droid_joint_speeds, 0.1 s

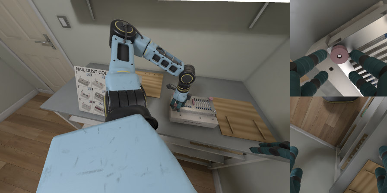R joints 108 22 -87 99 108 -97 -12, 411 -21 275, 0 0 -100, 0 100 0, 112, tips 19 -66 131, 19 66 131, -19 66 131, -19 -66 131. L joints -12 109 -5 126 97 -61 -115, 367 340 101, 4 -7 -100, 87 49 0, 32, tips 18 24 131, 19 -24 131, -19 -24 131, -19 24 131. Torso joints 700. Base. Head 72 49. Camera 77 76 578, 20 63 -75, 95 -30 0

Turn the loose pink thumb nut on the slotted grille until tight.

[0.00, 0.00, 0.00, 0.00, 0.00, 0.00, 0.00, 0.00, 0.000, 0.000, 0.000, 0.000, 0.000, 0.000, 0.000, 0.000, 0.000, 0.000, 0.000, 0.000, -0.10, 0.17, 0.03, -0.01, -0.10, 0.12, 2.25, 0.72, 0.000, 0.000, 0.000, 0.000, 0.000, 0.000, 0.000, 0.000, 0.000, 0.000, 0.000, 0.000, -0.001, 0.000, 0.000, 0.00, 0.00, 0.00]
